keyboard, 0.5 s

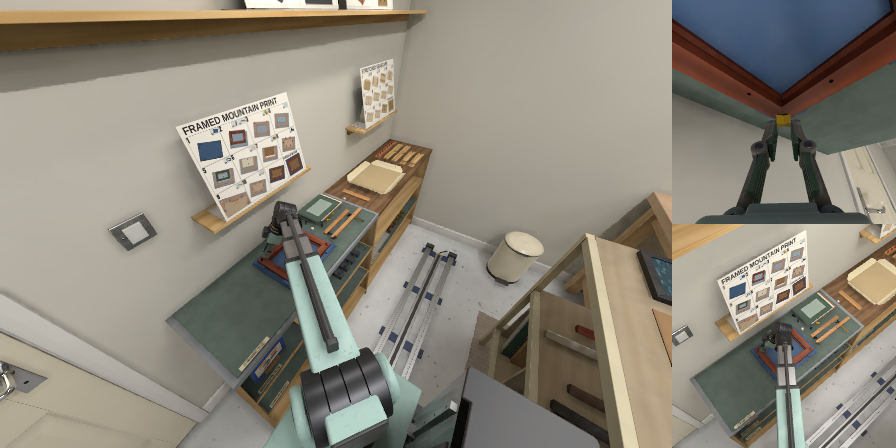R -293 758 662, -45 89 -11, 23 0 -97, 17. Base. Head -56 42. Camera 841, 0 67 74, 100 0 0

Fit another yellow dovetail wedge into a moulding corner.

> a6 f4 e1 x17
